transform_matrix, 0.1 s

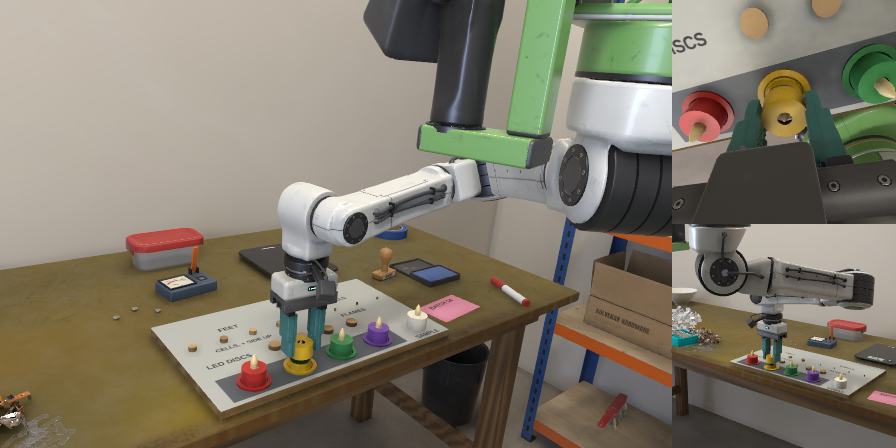R 730 31 797, 0 0 -100, -34 -94 0, 37. Camera 247 626 1234, 56 -77 -29, -79 -60 7
matrix: 0.940 -0.341 0.001 0.730 -0.341 -0.940 -0.002 0.031 0.001 0.001 -1.000 0.797; gripper: 0.037

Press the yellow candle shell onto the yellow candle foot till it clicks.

matrix: 0.940 -0.342 0.003 0.730 -0.342 -0.940 -0.002 0.031 0.004 0.001 -1.000 0.785; gripper: 0.027
